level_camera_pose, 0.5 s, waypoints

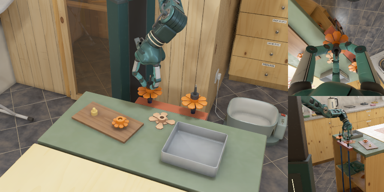R 24 617 970, 0 100 0, 100 0 -3, 20, tips 0 -17 152, 16 9 151, -16 9 151. Base. Camera 1576, 0 57 82, 100 -1 0
R506654493500600500600500497020t500500500i500500500m500500500 B500500500

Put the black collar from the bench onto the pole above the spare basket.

R506655492501600500600499501024t500497501i502502500m498502501
